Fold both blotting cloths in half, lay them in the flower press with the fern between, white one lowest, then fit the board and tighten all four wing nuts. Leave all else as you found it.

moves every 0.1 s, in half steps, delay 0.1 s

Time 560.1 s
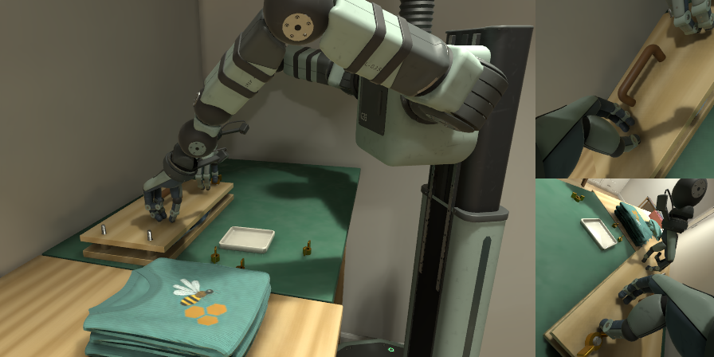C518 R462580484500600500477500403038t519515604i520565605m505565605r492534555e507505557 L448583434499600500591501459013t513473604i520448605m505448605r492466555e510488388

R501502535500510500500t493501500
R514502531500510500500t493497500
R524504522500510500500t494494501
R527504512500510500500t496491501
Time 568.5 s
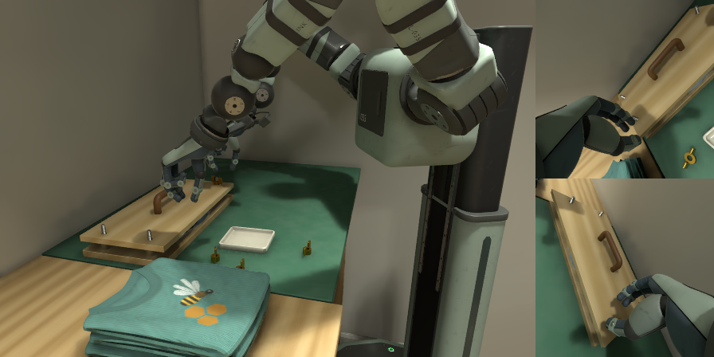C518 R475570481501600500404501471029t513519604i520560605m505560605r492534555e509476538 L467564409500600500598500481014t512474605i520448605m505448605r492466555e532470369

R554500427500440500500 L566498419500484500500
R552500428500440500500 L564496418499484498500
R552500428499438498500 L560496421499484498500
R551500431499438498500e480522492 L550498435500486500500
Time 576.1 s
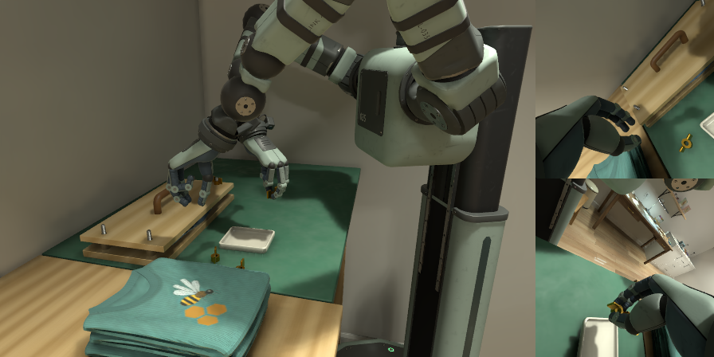C518 R499570442501600500562499422009t513527604i519548605m505550605r492536547e498484518 L464564413501600500598499481014t512474605i520448605m505448605r492466555e529470373

R425500579501516502500 L443498582501514502500
R425500579501518502500 L442506580501516502500
R425500579500518500500 L445518575501516502500
R425502579500516500500 L459542555501516502500
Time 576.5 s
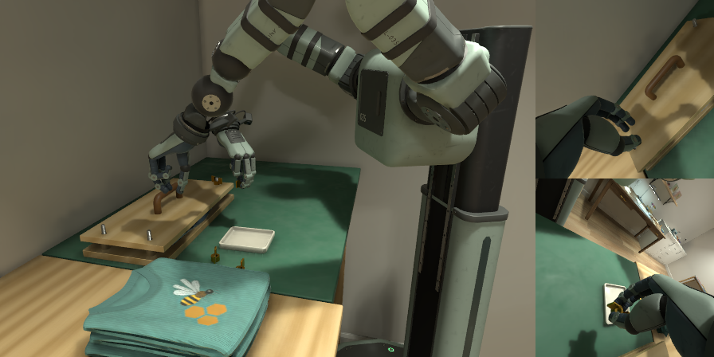C518 R483571459501600499551499414009t513527604i519548605m505550605r492536547e500484530 L451565430500600500595500470014t512474605i520448605m505448605r492466555e518475386

R424500577501516502500 L478570530501516502500
R424500577501516502500 L492576509501514502500
R426500577502518499500 L502560499501510502500
R426500577502518499500 L503534497
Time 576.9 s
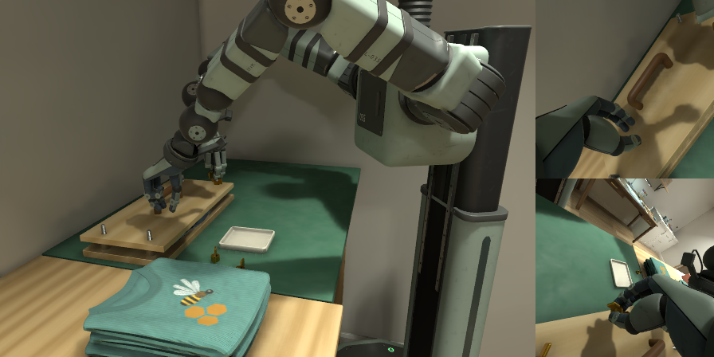C518 R466571476501600499540499409009t513527604i519548605m505550605r492536547e501487537 L448580434500600500592500461014t512474605i520448605m505448605r492466555e511484389

R426498577501516502500 L504512499
R426498577501516502500 L502502499500500500500
R428500576500516500500
R439500564500514500500t500513496m499492496
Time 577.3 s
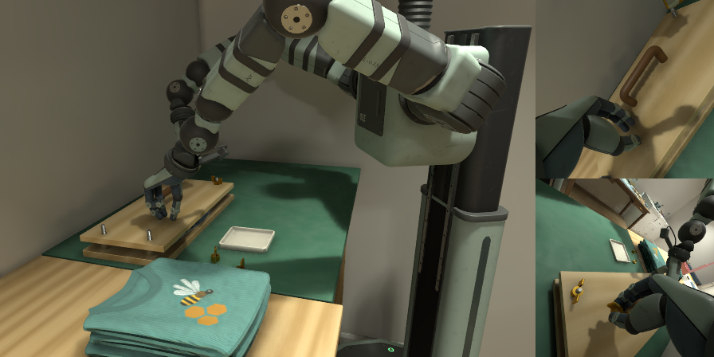C518 R449571493501600499529499404009t513527604i519548605m505550605r492536547e500491539 L448582434500600500592500460014t512474605i520448605m505448605r492466555e511486389

R453500549501512502500
R473498528
R490498509
R502498499502500499500
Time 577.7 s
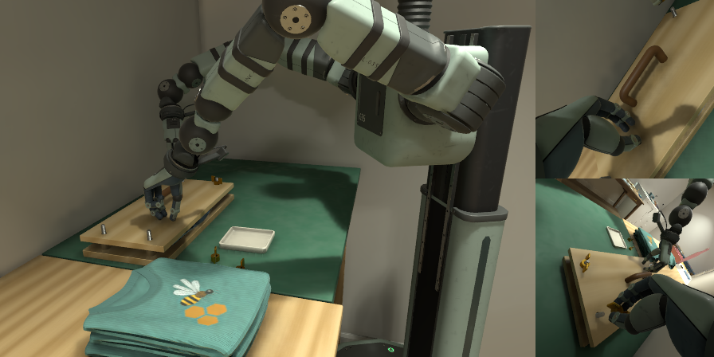C518 R442572500500600499524499403008t513527604i519548605m504549605r492536547e499494539 L448582434500600500592500460014t512474605i520448605m505448605r492466555e511486389

hold
Rt500509498i500496499m501495498
R502498499
Rt500509497 L504498499
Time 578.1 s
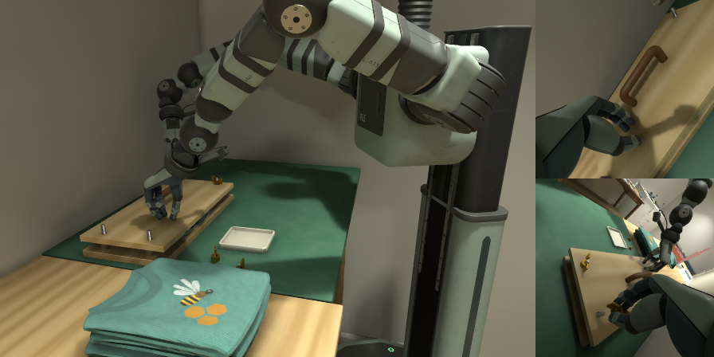C518 R442572500501600500524500403009t513527605i520548605m505549605r492536547e498494538 L448582434500600500592500461014t512474605i520448605m505448605r492466555e511486389

L503498497
L503498495
hold
hold
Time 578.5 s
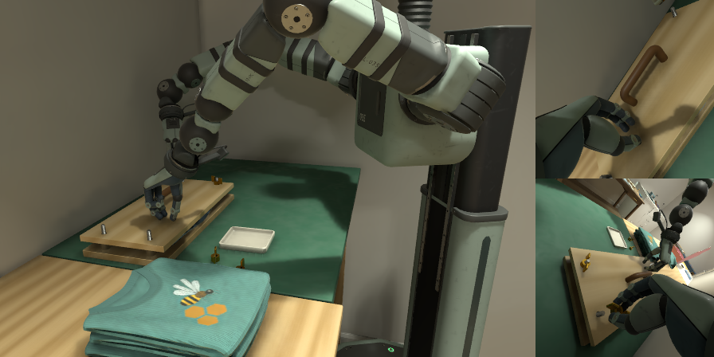C518 R442572500501600500524500403009t513527604i520547605m506550605r492536547e498494538 L448582433500600500592500461014t512474605i520448605m505448605r492466555e511486389

hold
L502502499
L502508499
L504512499
L504514499
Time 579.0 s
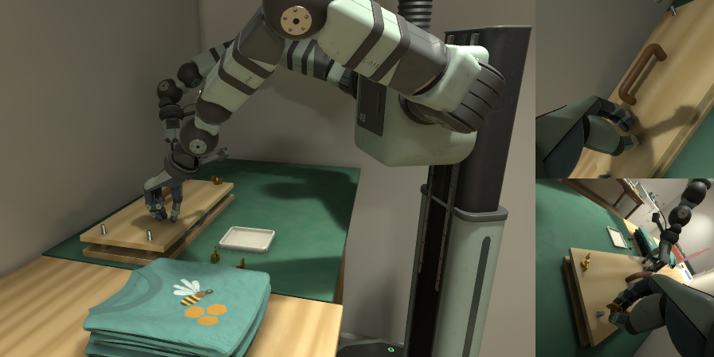C518 R442572500501600500524500403009t513527604i520547605m506550605r492536547e498494538 L448583433499600500592500461014t512475605i520448605m505448605r492466555e510486389

L504516499t500499499
L503518497
L501520497
L501520497t501499500
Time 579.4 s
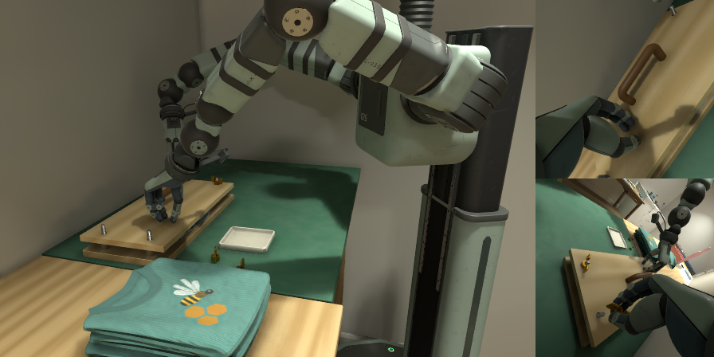C518 R442571500500600500524500403009t513527604i520547605m506550605r492536547e498495538 L448583433499600500592501461014t512475604i520448605m505448605r492466555e510487389

hold
L503520497
Lt502497500
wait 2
R499502498 Li500499500
R501506497t501509497m499494497 Lt502496501
R502510499
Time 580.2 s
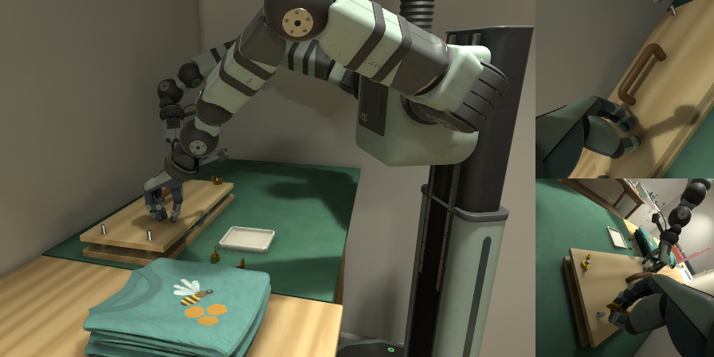C518 R443572500500600500524500403009t513527604i520547605m505549605r492536547e498495538 L448583433500600500592500461014t512475604i520448605m505448605r492466555e510487389

R502512499
R500512500 Lt502496500
R500510500
R500510500
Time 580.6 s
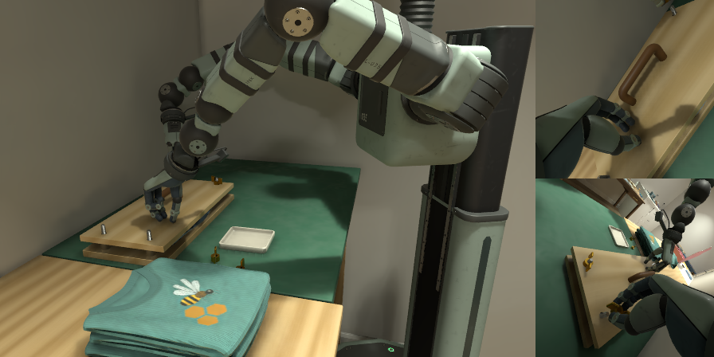C518 R443574500500600500524500403009t513527604i520548605m505549605r492536547e498496538 L448583433500600500592500461014t512474605i520448605m505448605r492466555e510487389

R499510498
R499512498 L504520499t502496499
R499510498
R500510500
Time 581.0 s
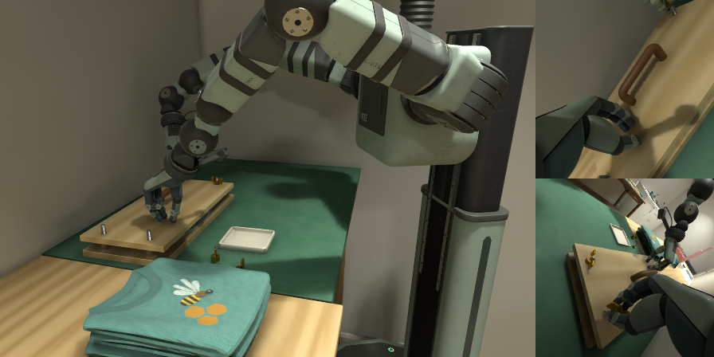C518 R443577500500600500524500403009t513527604i520548605m505549605r492536547e497498538 L448583433500600500592500461014t512474605i520448605m505448605r492466555e510487389

R500510500 Lt502495498
R502512499
R501512497 Lt503495499
R500500500t501510498i499495498
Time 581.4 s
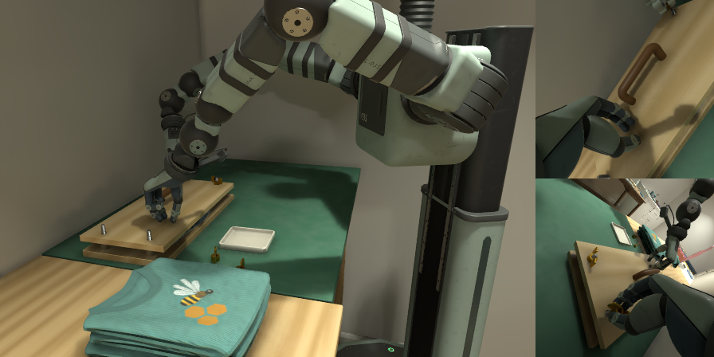C518 R443579500500600500524500403009t513527604i520547605m505549604r492536547e497499538 L448583433500600500592500461014t512474604i520447605m505448605r492466555e510487389

Rt501511497
hold
Rt501512497
hold
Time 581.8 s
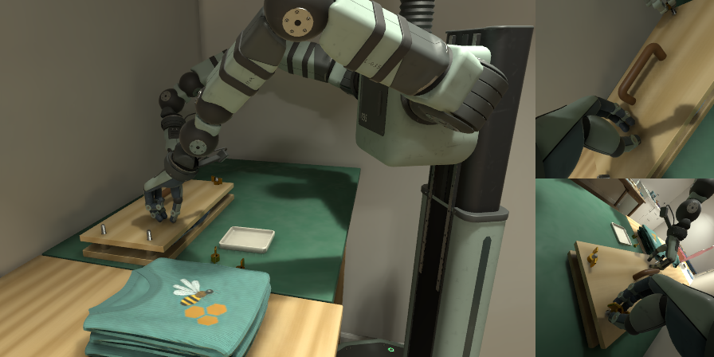C518 R443578500500600500524500403008t513527604i520547605m505549604r492536547e497498538 L448583433500600500592500461014t513474604i520447605m505448605r492466555e510487389

hold
Rt501510497i498496498
R502504499t501509497
R502508499i499496498m500495498 Lt503495499
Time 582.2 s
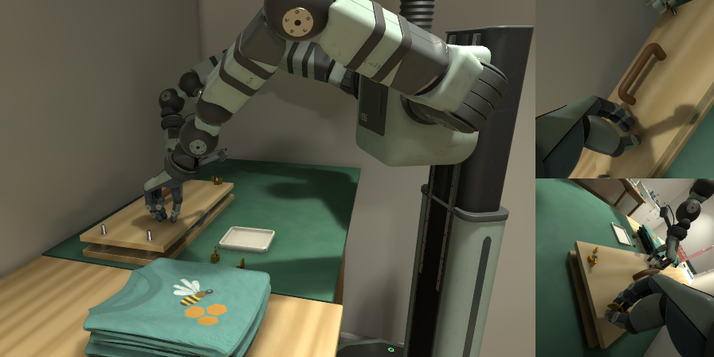C518 R443578500500600500524500403009t513527605i519547605m505549604r492536547e497498538 L448583433500600500592500461014t513474604i520447605m505448605r492466555e510487389

R500510500t501510497 L502520499
R500512500499500498500t501512497
R500500500t501513496i499495498m500494497
hold
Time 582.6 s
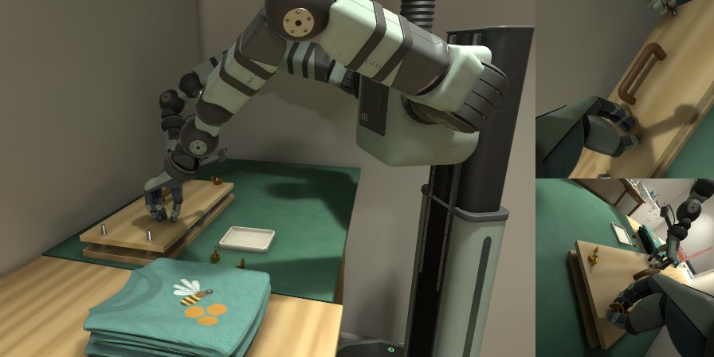C518 R443579500501600499524499403009t513527605i520547604m505549604r492536547e497499538 L448583433500600500592500461014t513474604i520448605m505448605r492466555e510487389

R499500498500500500500 Lt502494500
hold
L504520499
hold
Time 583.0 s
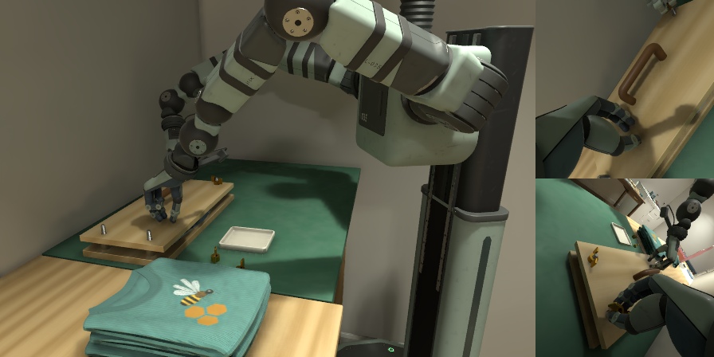C518 R443579500501600499524499403008t513527604i520547604m505549604r492536547e497499538 L448583433500600500592500460013t513474605i520448605m505448605r492466555e510487389

R499496498t500509497i499496499m500496498
R499486498
R500478500
R500476500
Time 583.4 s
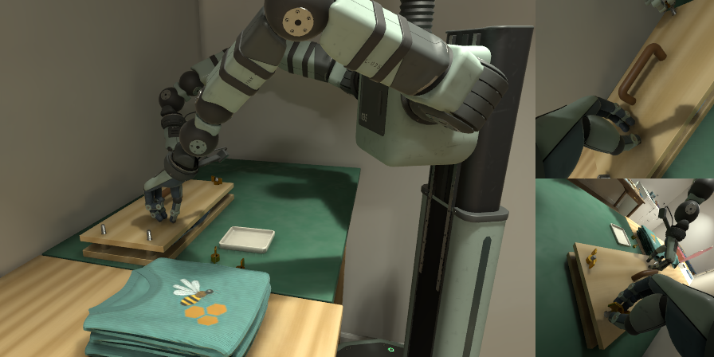C518 R443575500501600499524499403009t513527604i520547605m505549604r492536547e497497538 L448583433500600500592500461013t513473605i520448605m505448605r492466555e510487389

R500482500 L502520499t502495498
R499490498
hold
hold
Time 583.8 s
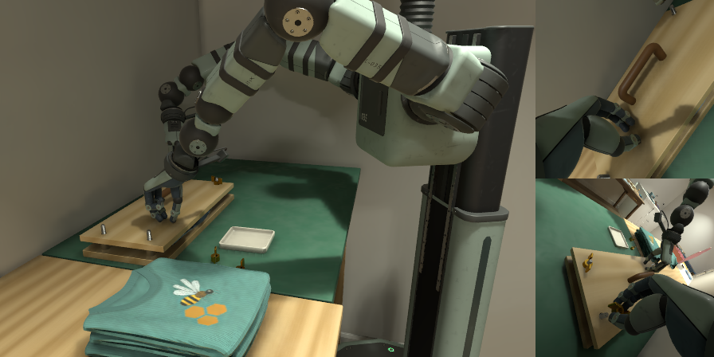C518 R443573500501600499524499403009t513527604i520547605m505549604r492536547e498496538 L448583433500600500592500460014t513474604i520448605m505448605r492466555e510487389

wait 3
R497502499
hold
R499502498
hold
R499500498
Lt502494500
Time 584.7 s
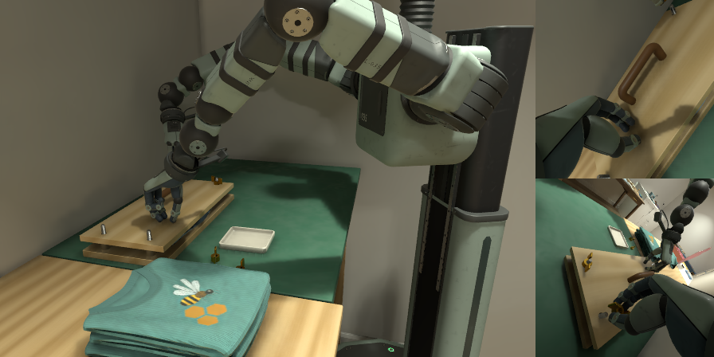C518 R443574500501600499524499403009t513527604i520547605m505549604r492536547e498496538 L448583433500600500592500460014t513474604i520448605m505448605r492466555e510487389

R500500500
R501502502498500501500
R501504502496500499500 Lt502494499
R501504502496500499500
R501504502496500501500
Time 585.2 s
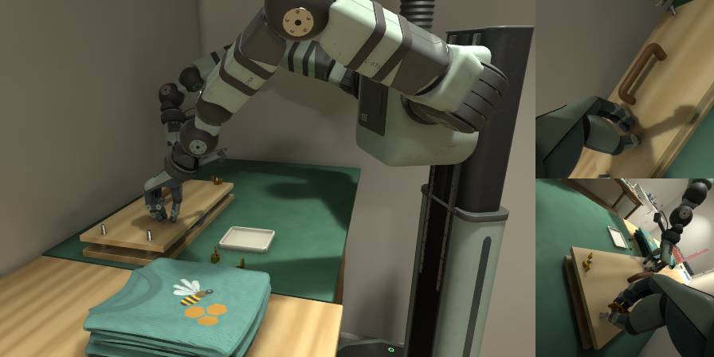C518 R443574500501600497524497403009t513527604i520547605m505549604r492536547e498497539 L448583433500600500592500461013t513474605i520448605m505448605r492466555e510487389

R501502502496500501500
R501504502
R501506502496500501500
R500508500 Lt502494498
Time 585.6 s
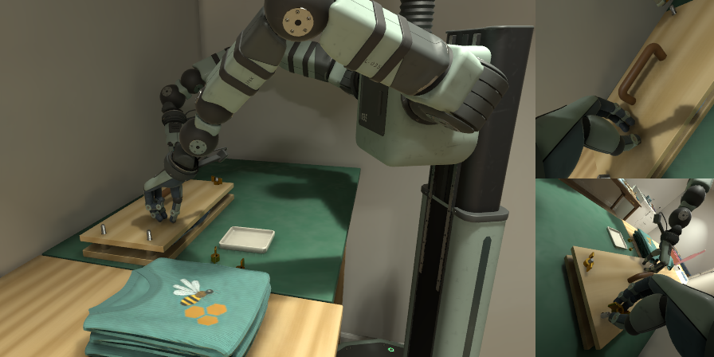C518 R443575501500600495524495403009t513527604i520547605m505549604r492536547e498498540 L448583433500600500592500461013t513473605i520448605m505448605r492466555e510487389

R500510500
R499510498
R499512498
R499512498
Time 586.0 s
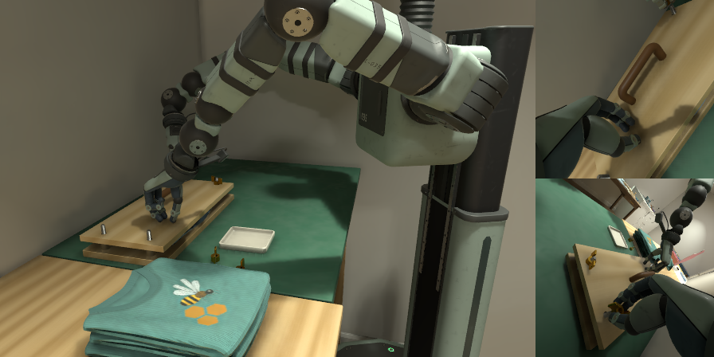C518 R443577501500600494524494403009t513527604i520547605m505549604r492536547e498499541 L448583433500600500592500460013t513474604i520448605m505448605r492466555e510487389

R500510500
R500510500
R500512500 Lt502494499
R499512498
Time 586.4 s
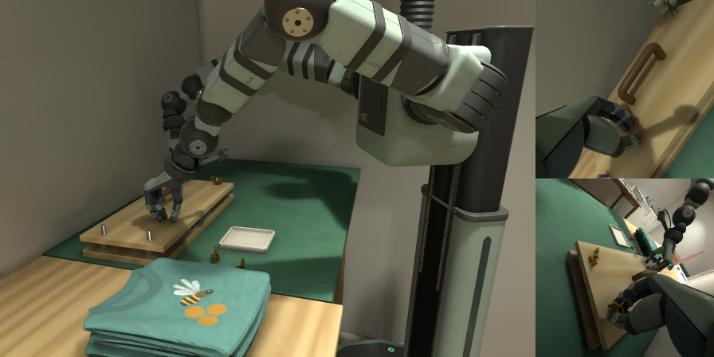C518 R443580501500600494524494403009t513527604i520547605m505549604r492536547e498501540 L448583433500600500592500460013t513474604i520448605m505448605r492466555e510487389

R499512498
R500510500
R500510500
hold
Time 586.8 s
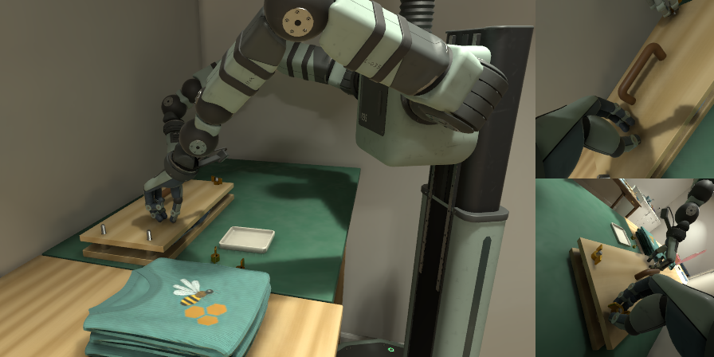C518 R443582501500600494524494403009t513527604i520547605m505549604r492536547e497502540 L448583433500600500592500460013t513474604i520448605m505448605r492466555e510487389

R499504498
Rt500511497i499495498
Rt501512497i498494498m500495499 Li499501500
R500500500t501514496i498494497m500494498 Li499501501
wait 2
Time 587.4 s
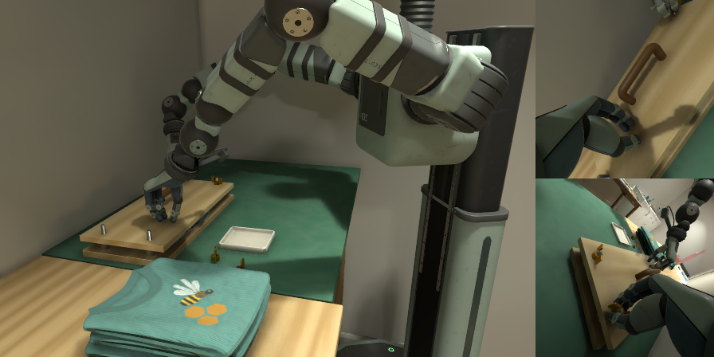C518 R443582501500600494524494403008t513527604i519547604m505549604r492536547e497502540 L448583434499600500592501460010t513472604i519450605m505448605r492466555e510487389

hold
Lt501497500i501497500
hold
Rt500507498i500496499m500497499 Lt501499501i501496501
R499502498t500501500i500499500m500499500 L506520498t500501501i501496501
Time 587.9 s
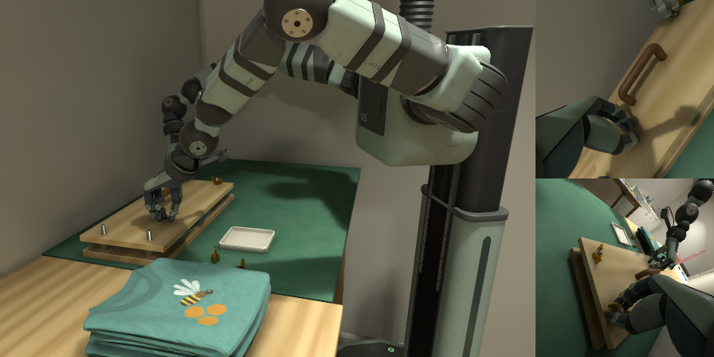C518 R443582501500600494524494403009t513527604i520547605m505549605r492536547e497502540 L448583433499600500592501461007t514469604i520449605m505448605r492466555e510487389

Rt500499500i500501500m500501500 Lt500502501
Lt500504501
Rt500499500i500501500m500501500 Lt499505501i501496501
Ri500502500m500501500 Lt499506501
Rt500496500i500505500m500505500 Lt499507501
Rt500492499i500511500m500510500r500499504 Lt499507501
Rt500489499i500513500m500512500 Lt499508501i501495501
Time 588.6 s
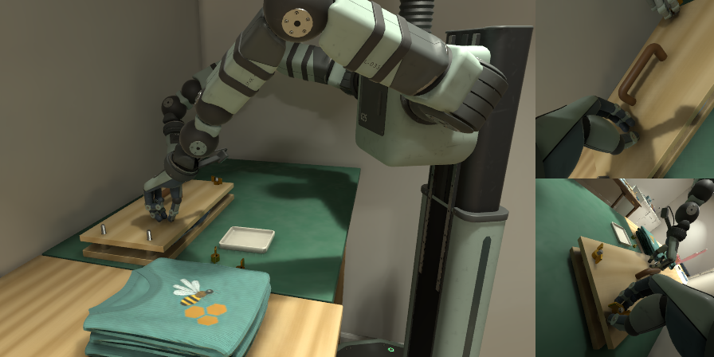C518 R443582501500600494524494403020t513522605i520554605m505555605r492536548e497502540 L448583434499600500592501461009t514470603i520449605m505448605r492466555e510487389

Rt500488500i500511501m501510501r500499504 Lt499508502
Rt500494500r500499504 L507522496t498508502
Rt500498500i500503500r500499504 Lt498509503i501494502m500500501
Rt500501500m500501500 Li501494502
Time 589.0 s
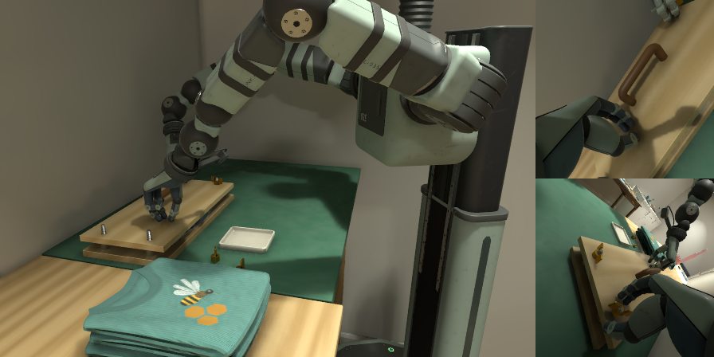C518 R443582501500600494524494403039t513512604i520564605m505564606r492534554e497502540 L448583434499600500592501461009t513470603i520449605m505448605r492466555e510487389

Rr500500502 Lt498510502
R506496492504502499500 Lt498511502
R517490480510504499500
R524488471512506498500 Lt498512502
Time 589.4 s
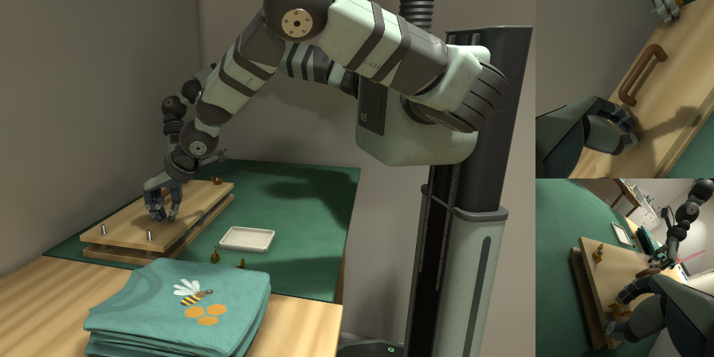C518 R444582500500600496523496403039t513513604i520565605m505565605r492534555e498499540 L447583434498600500592502461010t513471604i520448605m505449605r492466555e510487389

R525492473506508500500 Li500494501m501499500
R518498473502508499500 Lt498512502
R510500467500506500500 Lt498513502
R496500463500506500500t502505500 Li501495501
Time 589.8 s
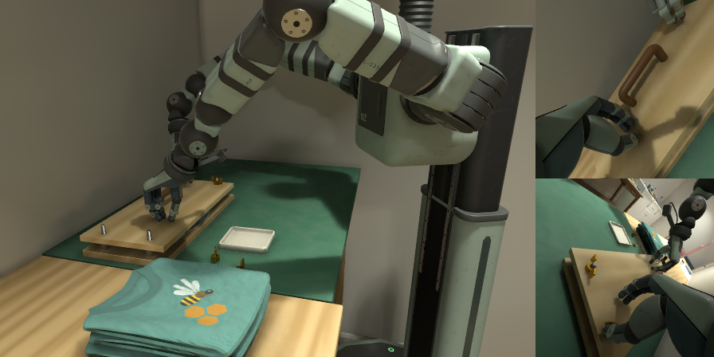C518 R448580495500600500517500402043t511509604i520565605m505565605r492534555e499496540 L447583434498600500592502461012t512472604i520447606m506448605r492466555e510487389

R482498464500506500500t502506500 Lt499513502m499500500
R470498472500506500500t501507500 Li501496501
R462500487500506500500t499508500 Lt499514503
R461500504498506501500t497506500
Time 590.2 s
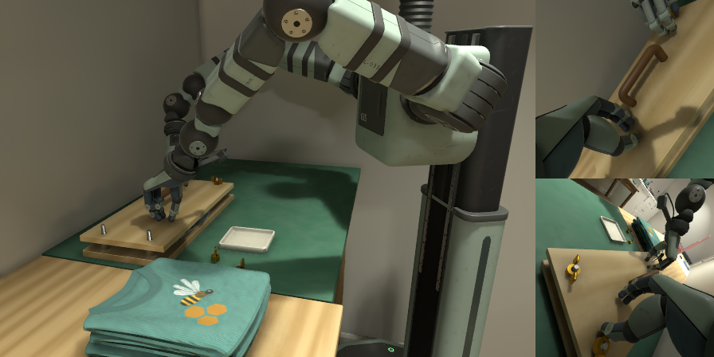C518 R444580489501600501513501401040t516513605i520565605m505565605r492534555e496498535 L447583434498600501592502461012t513472604i520447606m505448605r492466555e510487389

R469500521498506501500 Lt498515502i501497500
R481500532500508500500t495500500
R495500535502508499500t495498500 Lt498516502i500501500
R508500531500506500500t496496500 Li499503500
